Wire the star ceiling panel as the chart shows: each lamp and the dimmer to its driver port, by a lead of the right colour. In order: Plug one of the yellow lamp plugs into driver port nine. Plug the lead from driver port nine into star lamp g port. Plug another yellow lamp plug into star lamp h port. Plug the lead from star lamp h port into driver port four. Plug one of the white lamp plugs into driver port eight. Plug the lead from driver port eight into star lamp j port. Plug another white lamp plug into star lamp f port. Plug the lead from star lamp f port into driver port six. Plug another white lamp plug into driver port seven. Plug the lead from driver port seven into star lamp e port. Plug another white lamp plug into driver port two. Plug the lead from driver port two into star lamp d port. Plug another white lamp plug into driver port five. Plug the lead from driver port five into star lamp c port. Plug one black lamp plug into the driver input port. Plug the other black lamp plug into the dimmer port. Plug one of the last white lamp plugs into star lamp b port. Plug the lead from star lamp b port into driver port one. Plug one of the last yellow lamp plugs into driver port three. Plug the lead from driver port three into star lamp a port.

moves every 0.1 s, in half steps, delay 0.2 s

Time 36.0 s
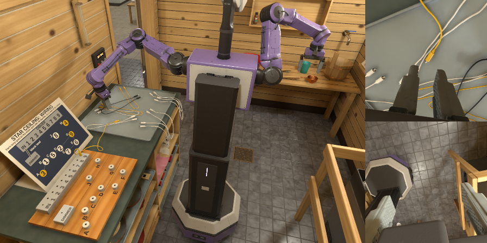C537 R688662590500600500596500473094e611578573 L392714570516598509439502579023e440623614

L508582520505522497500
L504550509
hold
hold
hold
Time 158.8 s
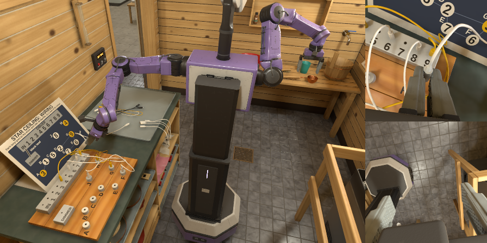C537 R686662588500600500597500475094e610577570 L384710479435576503501497600010e422643558

L488544473497498516500
hold
hold
hold
hold
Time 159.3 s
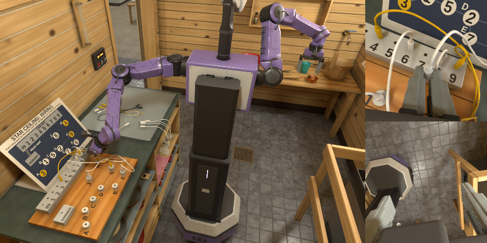C537 R686662588500600500597500475094e609577570 L381719472427568501501500600010e424647549

hold
L477510501
L455518500
L440526501
L440526501
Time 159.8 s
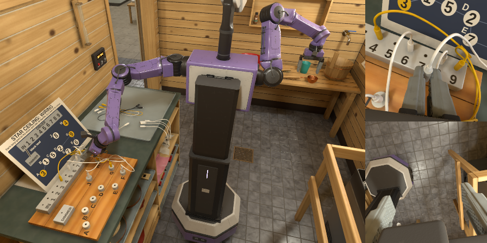C537 R686662588500600500597500475094e609577570 L378720472427568501501499600010e424647548

L447526501
L455524500
L465522501
L475520501
L485518501
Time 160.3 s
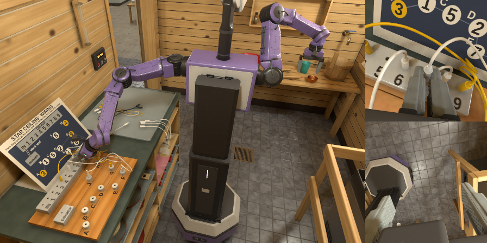C537 R686662588500600500597500475094e609577570 L368725472427568501501499600010e425649545

L492516500
L498516502
L500516500e502514498
L500518500
L498516500
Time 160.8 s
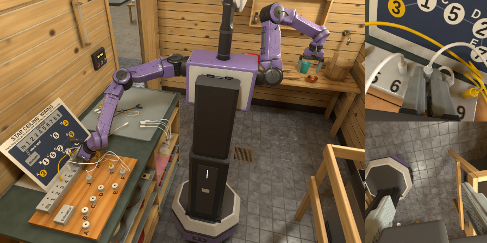C537 R686662588500600500597500475094e609577570 L366729473427568501501499600010e426651543

L498514500
hold
hold
hold
L498502500
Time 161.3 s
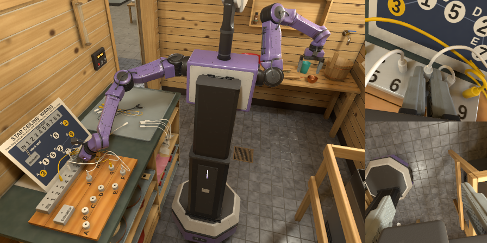C537 R686662589500600500597500475094e609577570 L366729473426567501501500600010e426653543

L498492500
L496490499
L494490501
L496500501
L498508502
